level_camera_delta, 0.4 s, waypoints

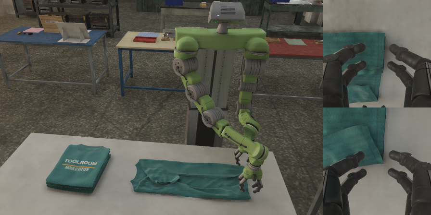R 482 1095 1006, 0 100 0, 99 0 -11, 41, tips 18 -28 147, 18 28 146, -18 28 146, -18 -29 146. L 508 1095 1208, 0 100 0, 99 0 -11, 40, tips 18 28 147, 18 -28 147, -18 -28 146, -18 28 147. Base. Camera 1160, 1 51 86, 100 -1 0

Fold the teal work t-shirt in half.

R505546495500500500499t500499500i500500500m500501500r500500500 L507546504500500500499t500500500i500500500m500500500r500501500 B500500500
